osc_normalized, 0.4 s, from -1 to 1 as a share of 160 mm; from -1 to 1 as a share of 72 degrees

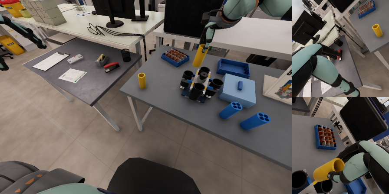R 639 -91 222, 0 0 -100, 99 13 0, 31, tips 14 17 104, 17 60 106, 2 60 105. L 320 388 324, 0 0 -100, -100 0 0, 81, tips 13 10 103, 18 -89 104, 3 -90 105. Base. Camera 178 24 440, 56 20 -80, 26 -96 -5

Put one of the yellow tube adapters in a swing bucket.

[0.045, -0.291, -0.070, 0.000, 0.000, 0.000, 0.61, -0.013, -0.080, 0.043, 0.004, 0.048, 0.025, -0.002, 0.024, 0.013, -0.001, -0.002, 0.001, 0.000, 0.000, 0.000, -1.00, 0.000, 0.000, 0.000, 0.000, 0.000, 0.000, 0.000, 0.000, 0.000, 0.000, 0.000, 0.000]
